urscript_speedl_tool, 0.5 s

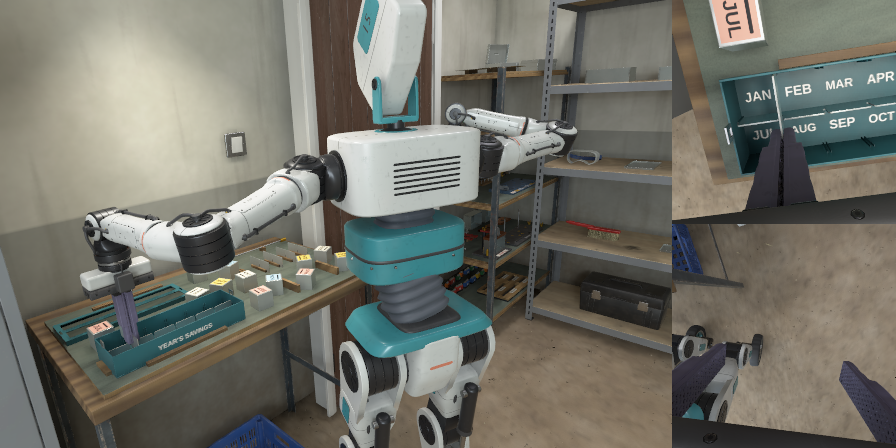R 362 348 1387, 0 100 0, 93 0 37, 128. L -479 493 853, 1 100 0, 70 0 71, 1. Base. Camera 566, -2 29 96, 100 6 0

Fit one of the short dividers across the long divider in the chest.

speedl(in_tool([0.000, 0.000, 0.000, 0.00, 0.00, 0.00]), a=5) # right
rq_move(0) # right
speedl(in_tool([0.000, -0.004, 0.007, 0.00, 0.00, 0.00]), a=5) # left
rq_move(255) # left
set_base([0.000, 0.000, 0.000])
